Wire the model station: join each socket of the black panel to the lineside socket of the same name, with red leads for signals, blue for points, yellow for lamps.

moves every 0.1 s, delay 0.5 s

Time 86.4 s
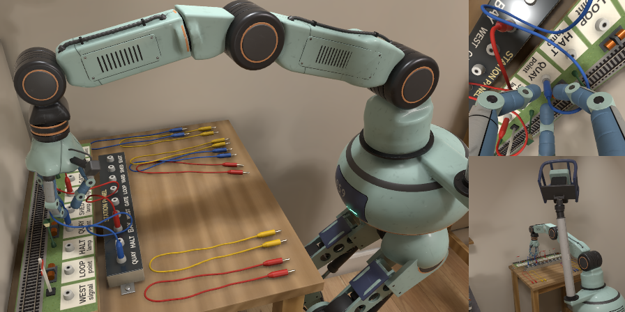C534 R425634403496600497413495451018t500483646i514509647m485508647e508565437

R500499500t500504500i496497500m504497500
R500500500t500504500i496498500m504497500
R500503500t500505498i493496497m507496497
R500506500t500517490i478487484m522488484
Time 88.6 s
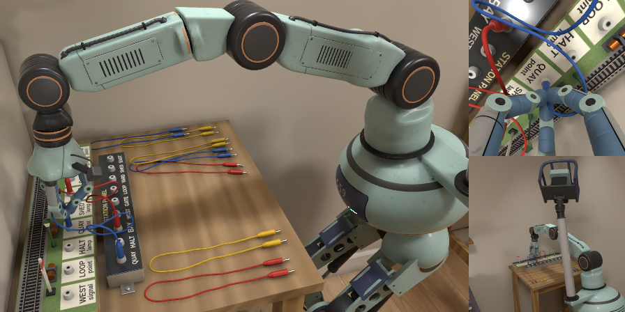C534 R425636403495600497413494451000t500493643i507503644m493504644e508565437

Rt500501500
Rt500490500i501500500m499501500
Rt500482500
hold
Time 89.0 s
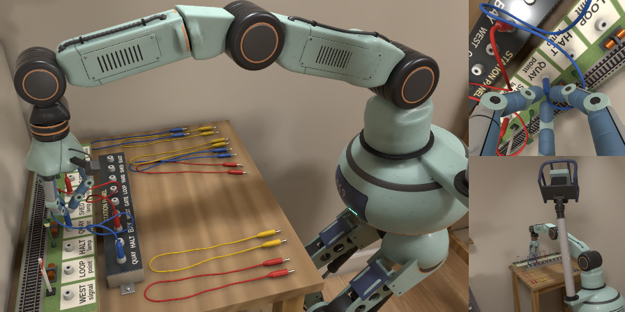C534 R425633403496600497413495451012t500485646i512507646m488507646e508565437

hold
hold
hold
hold
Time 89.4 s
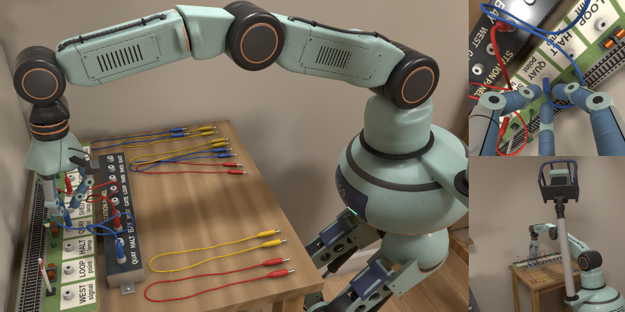C534 R425633403496600497413495451016t500484647i514508647m486508647e508565437

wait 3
R502486499
R507473498
R523477498
R538487498
R547493498501501499500
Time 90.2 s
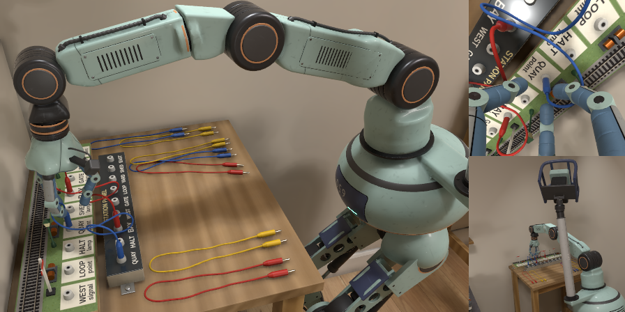C534 R425633403496600497413495451030t500466647i515508647m485509647e508565437

R551497498501503498500
R551501498501503498500
R553503499501503498500
R553505498501503498500
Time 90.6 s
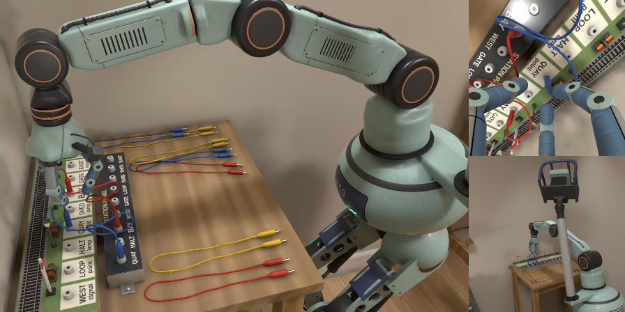C534 R427626403496600497413495451030t500466647i515508647m485509647e512555438

R552506498501503497500
R551509498501503497500
R550511498500503498500
R549513497500503498500
